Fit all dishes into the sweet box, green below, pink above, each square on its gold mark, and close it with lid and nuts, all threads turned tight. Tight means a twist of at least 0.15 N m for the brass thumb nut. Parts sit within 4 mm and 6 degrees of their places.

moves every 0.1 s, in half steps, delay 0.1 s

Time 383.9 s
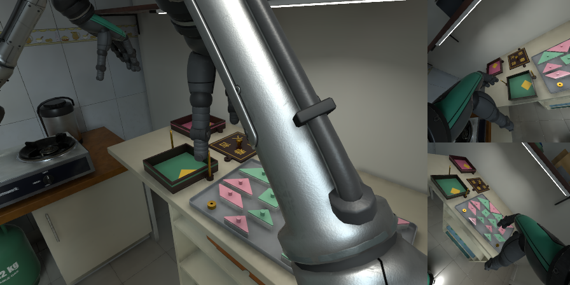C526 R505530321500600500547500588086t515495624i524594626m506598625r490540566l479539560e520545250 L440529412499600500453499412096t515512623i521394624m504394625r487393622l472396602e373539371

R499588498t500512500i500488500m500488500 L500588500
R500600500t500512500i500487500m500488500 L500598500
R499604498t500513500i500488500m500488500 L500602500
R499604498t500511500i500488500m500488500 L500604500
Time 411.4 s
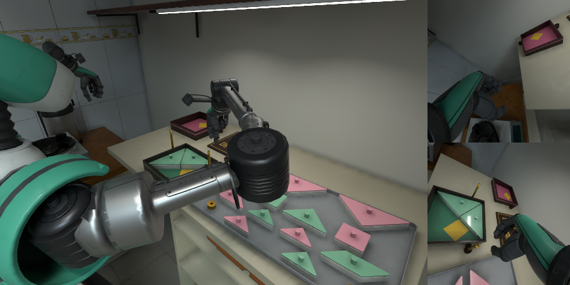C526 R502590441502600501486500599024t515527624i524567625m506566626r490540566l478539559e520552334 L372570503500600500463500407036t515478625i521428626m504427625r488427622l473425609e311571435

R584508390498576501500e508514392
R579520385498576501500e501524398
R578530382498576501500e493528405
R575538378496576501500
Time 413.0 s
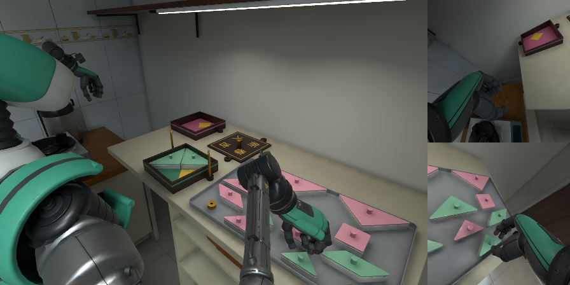C526 R548612348500600501599500486024t515527624i524567625m506566626r490540566l478539559e502574269 L372570503500600500463500407036t515478625i521428626m504427625r488427622l473425609e311571435

hold
hold
R501506498499500498500
R503514495
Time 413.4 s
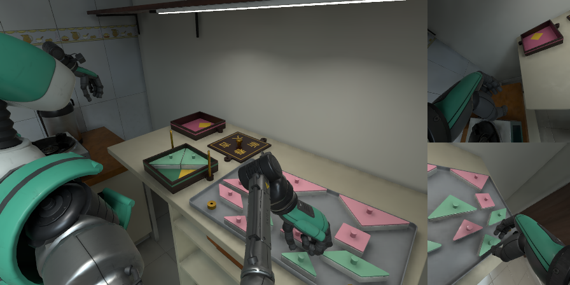C526 R548612348499600500599501486024t515527624i524567625m506566626r490540566l478539559e502574269 L372570503500600500463500407036t515478625i521428626m504427625r488427622l473425609e311571435

R501528496
R501534498t500503500i500497500m500497500
R499530498t500506500i500495500m500494500
R499520498i500494500
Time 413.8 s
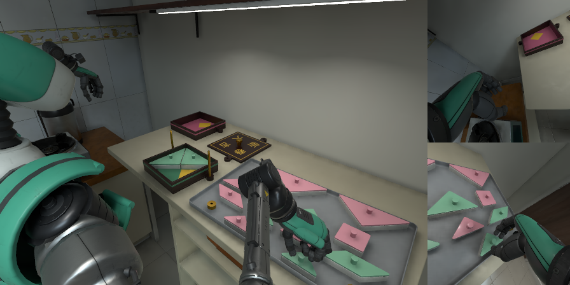C526 R549618347500600500599500486023t515528624i524566626m506565626r490540566l478539559e501574268 L372570503500600500463500407036t515478625i521428626m504427625r488427622l473425609e311571435

R500510500t500505500i500494500m500494500
R500504500t500505500i500494500m500494500
Rt500505500i500494500m500494500
Rt500506500m500494500
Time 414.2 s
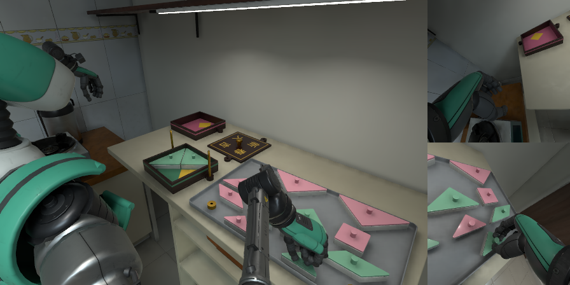C526 R549620347500600500599500486009t515534625i524559626m506558626r490540566l478539559e501574268 L372570503500600500463500407036t515478625i521428626m504427625r488427622l473425609e311571435

Rt500503499i499497499m500499499
Rt501507497i499496498m500498498r500500499l501500499
Rt501509497i498495498m500498498r500500497l501501497
Ri499494498
Rm500497499r500500497l501500497
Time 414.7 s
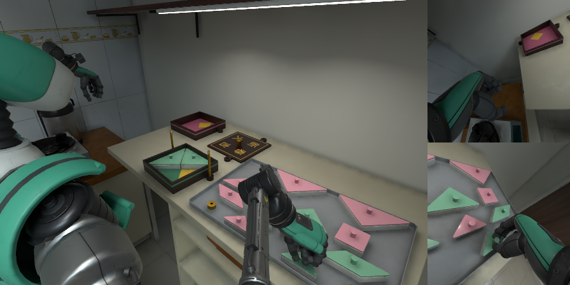C526 R549620347500600500599500486005t515535624i524557626m506554625r490540565l479539558e501574268 L372570503500600500463500407036t515478625i521428626m504427625r488427622l473425609e311571435

Rr500500497l500500498
R500498500
R500488500m500498499r500500497l500501498
R501472502
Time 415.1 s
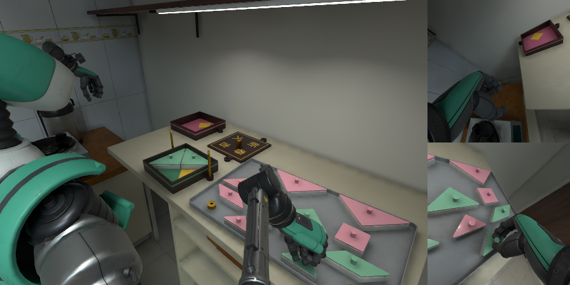C526 R549620347500600500599500486005t515536625i525557626m506554625r490540561l479540555e501574268 L372570503500600500463500407036t515478625i521428626m504427625r488427622l473425609e311571435

R498444517500496500500
R495420541500488500500r500501499l500501499
R488408580500478500500
R483406612500468500500
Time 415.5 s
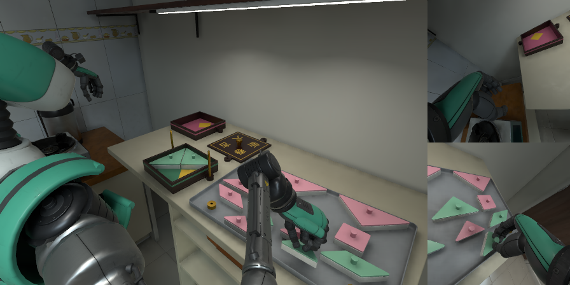C526 R548610351500600500599500489004t515536625i525557626m506554625r490540559l479541553e504573271 L372570503500600500463500407036t515478625i521428626m504427625r488427622l473425609e311571435

R473408638500458500500r500501499
R464414649500452500500
R452434646500450500500
R446456639502450499500
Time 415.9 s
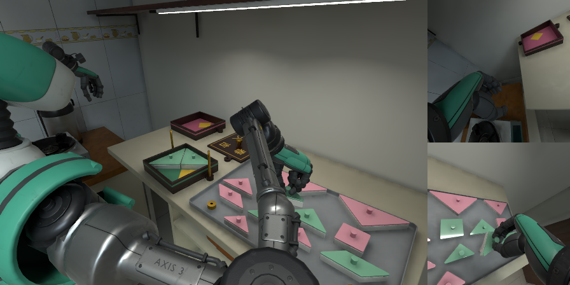C526 R543589382500600499598500522004t515536625i525557626m506554625r490541558l478541552e519560296 L372570503500600500463500407036t515478625i521428626m504427625r488427622l473425609e311571435

R442480630502452499500e513462588
R436494623502452501500e508464583
R430500614502450501500e503472578
R421500606502450499500e499478573
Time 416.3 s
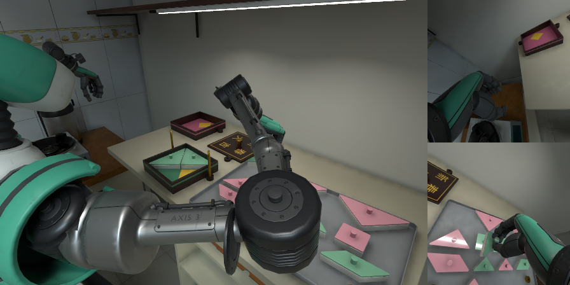C526 R532585406500600499586500551004t515536625i525557626m506554625r490542558l478541552e521553310 L372570503500600500463500407036t515478625i521428626m504427625r488427622l473425609e311571435

R415502598502450499500
R409500591502450501500
R402502581502450501500
R396502574502452501500e484490564
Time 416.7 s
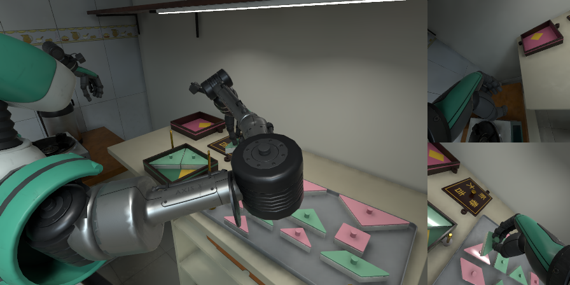C526 R512585430500600499559501581004t515536625i525557626m506554625r490542558l478541552e520549330 L372570503500600500463500407036t515478625i521428626m504427625r488427622l473425609e311571435

R396506561502454501500e483490559
R402510549502458501500e485494552
R424526533502468499500t502508497i498494498r499501499
R448540520502478499500
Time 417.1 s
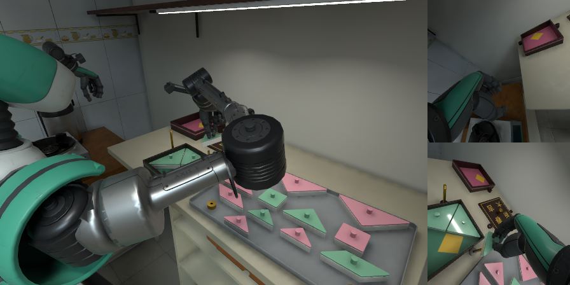C526 R494586442500600499533501594004t515536625i525557626m506554625r490542558l478541552e518548340 L372570503500600500463500407036t515478625i521428626m504427625r488427622l473425609e311571436

R473562507501488502500
R492572502
R500572500
R500562500
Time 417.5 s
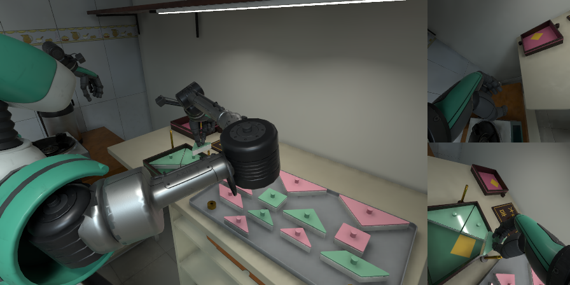C526 R486597445500600499523501597004t515536624i524557626m506554625r489542557l478541552e517552344 L372570503500600500463500407036t515478625i521428626m504427625r488427622l473425609e311571436

R499546498
R499528498e501504498
R501512498
hold
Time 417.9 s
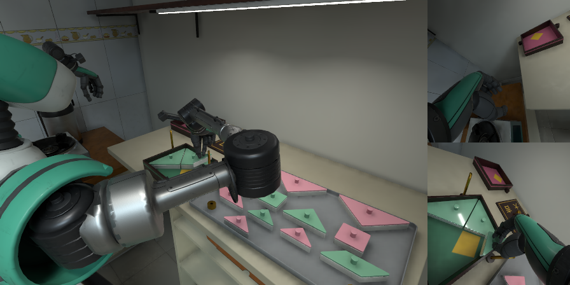C526 R486608445500600499523501597004t515536624i524557626m506554625r489542557l478541552e518556344 L372570503500600500463500407036t515478625i521428626m504427625r488427622l473425609e311571436

hold
R500498500
hold
hold
R498506499503498497500
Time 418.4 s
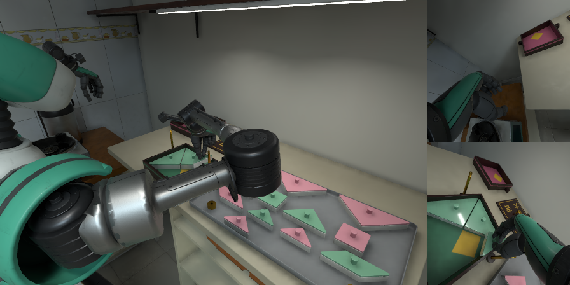C526 R486608445500600500523500597004t515536624i524557626m506554625r489542557l478541552e518556344 L372570503500600500463500407036t515478625i521428626m504427625r488427622l473425609e311571435

R498514499507496494500
R499520496
R501520496
R501520496500498500500
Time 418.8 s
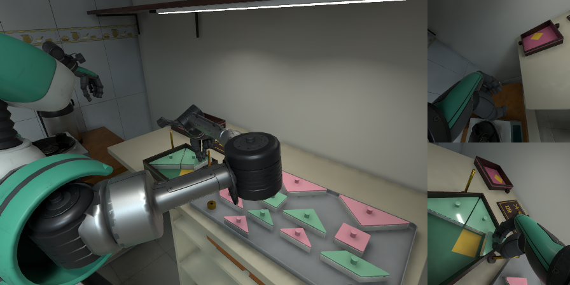C526 R486612445502600503522497598004t515536624i524557626m506554625r489542557l478541552e519557343 L372570503500600500463500407036t515478625i521428626m504427625r488427622l473425609e311571435

R501520498
R502520501
R505520503
R507518502
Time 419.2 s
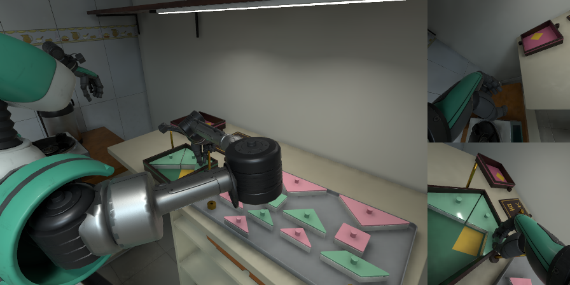C526 R487616445502600503521497598004t515536624i524557626m506554625r489542557l478541552e519559343 L372570503500600500463500407036t515478625i521428626m504427625r488427622l473425609e311571435

R507516502
R505510503
hold
hold
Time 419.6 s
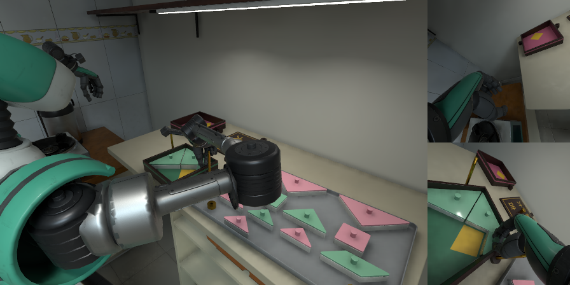C526 R488618446502600502521497598004t516536624i524557626m506554625r489542557l478541552e519560343 L372570503500600500463500407036t515478625i521428626m504427625r488427622l473425609e311571435

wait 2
R501504498499496498500
R501508498498494499500t500506499i499495499m500499500
Rt500502500i500498500m500499500
R501504498498498501500t499499500i500500499m500501500
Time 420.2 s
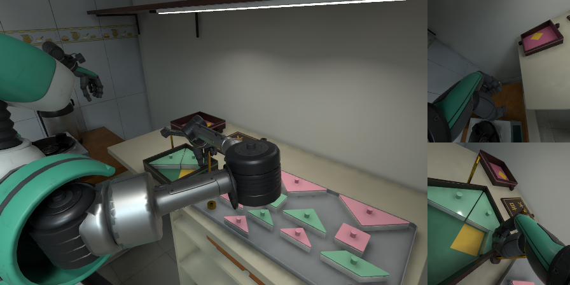C526 R488619446503600502518498598004t516537624i525558626m506554625r489542557l478541552e519561343 L372570503500600500463500407036t515478625i521428626m504427625r488427622l473425609e311571435

R501504498500498500500t499498500i500501500
Rt499497500i499502500m500502500
Rt499496500i499502500m500503500
Rt499492500i500505499m500507500r500499501l500500501
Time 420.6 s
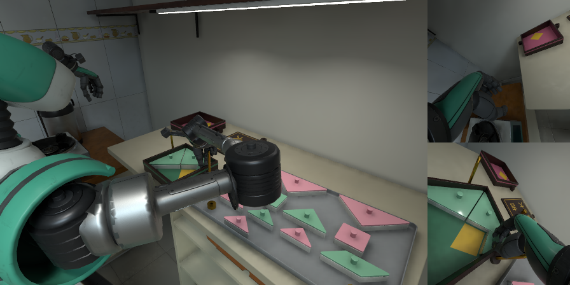C526 R488619446503600502517498598007t517537624i524561626m506556625r489542557l478541552e519561343 L372570503500600500463500407036t515478625i521428626m504427625r488427622l473425609e311571435

Rt498490501i499505499m500509500r500500502
Rt498488501m500506500r500498506l501497503
Rt497488502i499500500m500502500l501498504
R503500495t496487502r500500504l500499502
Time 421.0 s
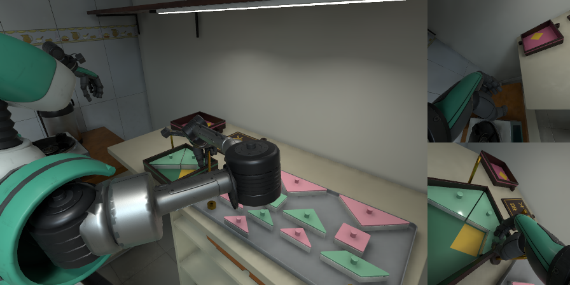C526 R488619446503600502517498598015t518534623i523565625m506564625r490541561l478539555e519561344 L372570503500600500463500407036t515478625i521428626m504427625r488427622l473425609e311571435

R503492495t495487502r500500502l500500502
R503478495t495486502r500500502
R503452495t494487501r500500502l501500502e500476494
R505430495t493486501i500503500m500503500e498468494
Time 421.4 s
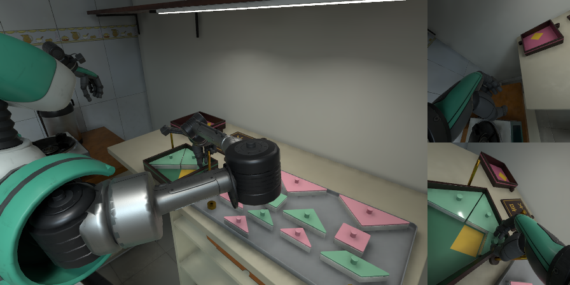C526 R488615446503600502518498598023t516525625i523564625m506564625r490540565l478539558e519559343 L372570503500600500463500407036t515478625i521428626m504427625r488427622l473425609e311571435

R503416497t495492500l500500502e498466492
R502412499t501505500l500500501e496468495
R511416493498502501500t503509500e499470488
R526428481498504501500t503508500
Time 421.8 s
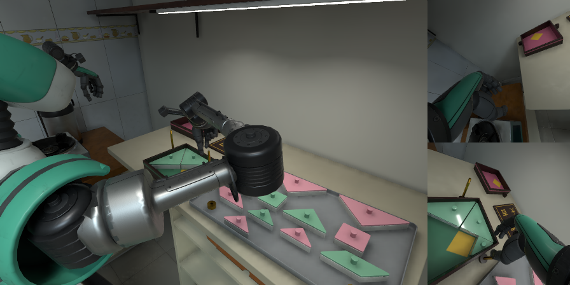C526 R489599445503600502517498598031t513521625i523567626m506566625r490541566l478539559e518553342 L372570503500600500463500407036t515478625i521428626m504427625r488427622l473425609e311571435

R552446463500508500500
R575470447501512502500
R594494433499516502500
R604514426498518501500e516518413
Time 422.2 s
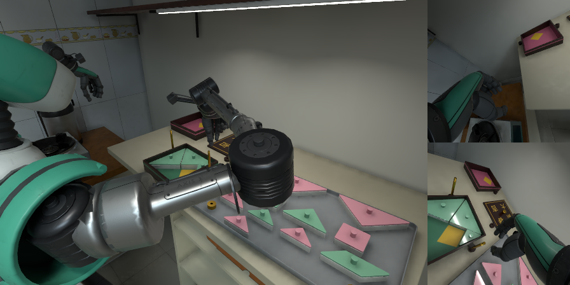C526 R503590434502600501526498597025t515527625i523567626m506567625r490541566l478539559e521553328 L372570503500600500463500407036t515478625i521428626m504427625r488427622l473425609e311571436

R608534423498518501500e510524408
R607548421499518502500e505534412
R607562421499518502500e499536413
R606568424498516501500
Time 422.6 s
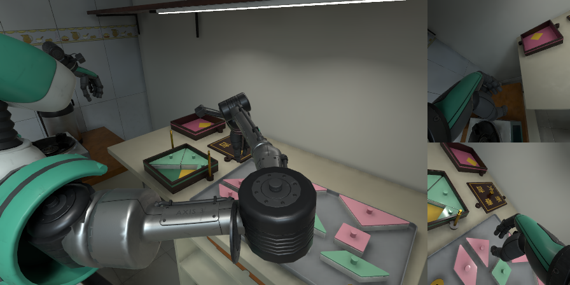C526 R522598419501600501537499593025t515527625i523567626m506567625r490541566l478539559e522557314 L372570503500600500463500407036t515478625i521428626m504427625r488427622l473425609e311571435

R596562433500516500500
R579558441498514501500
R555540460500510500500
R533522477500506500500
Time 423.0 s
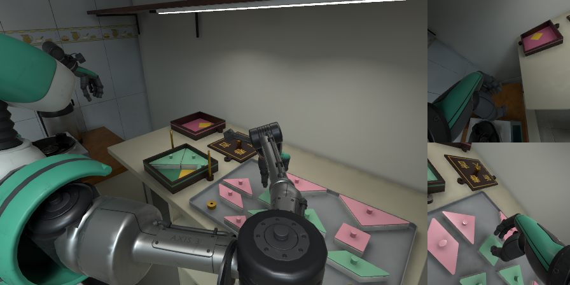C526 R542611405500600500547500588025t515527625i523567626m506567625r490541566l478539559e520564298 L372570503500600500463500407036t515478625i521428626m504427625r488427622l473425609e311571435

R516508490
hold
hold
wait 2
R499506498
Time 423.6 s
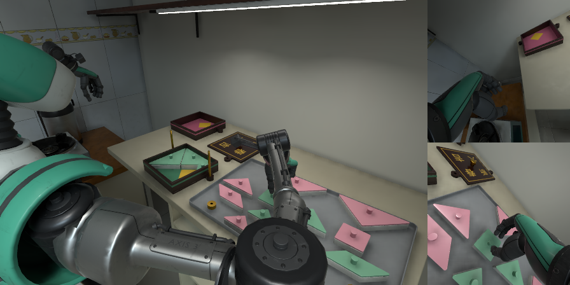C526 R544612403500600500548500588025t515527625i523567626m506567625r490541566l478539559e520564297 L372570503500600500463500407036t515478625i521428626m504427625r488427622l473425609e311571435

R499514498
R499526498
R500532500t500504500i500497500m500497500
R500530500t500506500i500495500m500495500
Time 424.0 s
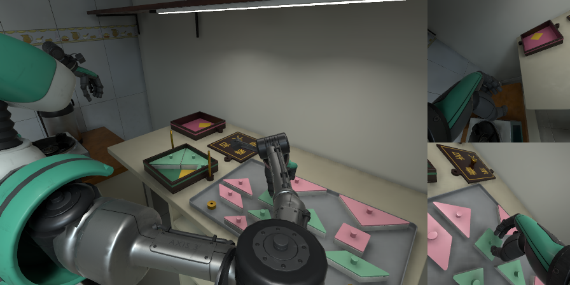C526 R544615403500600500548500588025t515527625i523567626m506567625r490541566l478539559e520565297 L372570503500600500463500407036t515478625i521428626m504427625r488427622l473425609e311571435

R500520500i500495500m500495500
R500508500t500506500i500494500m500495500
Rt500506500i500494500m500495500
Rt500506500i500494500m500495500
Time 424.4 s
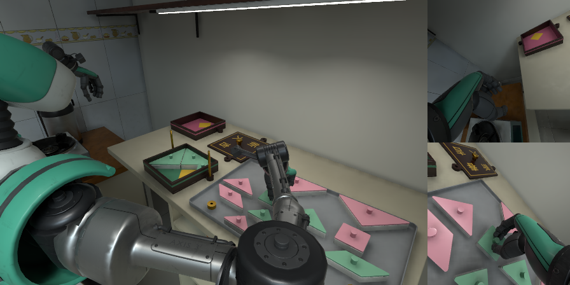C526 R544620403500600500548500588013t515533625i523561626m506561625r490541566l478539559e520565297 L372570503500600500463500407036t515478625i521428626m504427625r488427622l473425609e311571435

Rt500501500m500495500
Rt500501499i500499499m500495500
Rt501507498i500496499m500499499
Rt501512496i499495498m500498498r500500497l501501498
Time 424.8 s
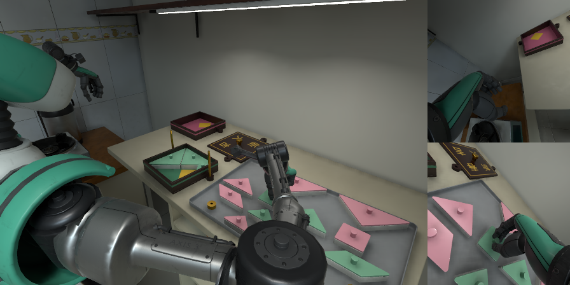C526 R544620403500600500548500588007t515534625i524557626m506556626r490541566l478539559e520565297 L372570503500600500463500407036t515478625i521428626m504427625r488427622l473425609e311571435

Rt501512497
Rt501510497i499495498r500500497l501500497
Rr500500497l500500498
Rl500500498
R500488500r500500497l500500498
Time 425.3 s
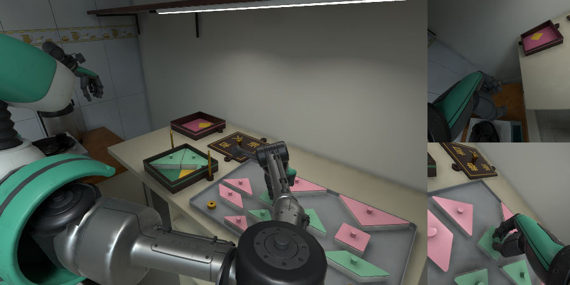C526 R544620403500600500548500588005t515537625i524557626m506557625r490541562l479540556e520565297 L372570503500600500463500407036t515478625i521428626m504427625r488427622l473425609e311571435

R498474501
R489450505500496500500m500497498r500501497l500501498
R476428511500494500500
R453414525500488500500
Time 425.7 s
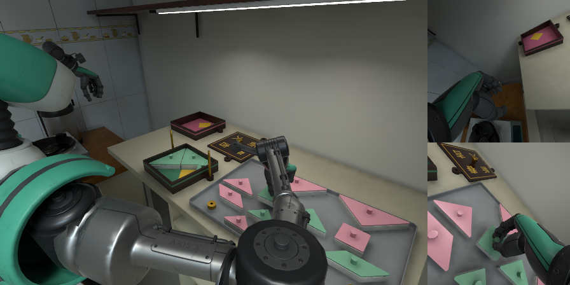C526 R543615403500600500547500588005t515537625i524557626m506557625r490541559l478540554e520565297 L372570503500600500463500407036t515478625i521428626m504427625r488427622l473425609e311571435

R429410538500480500500e509474533
R406410550500474500500e509466549
R392412558500470500500e508462562
R382428563498468501500
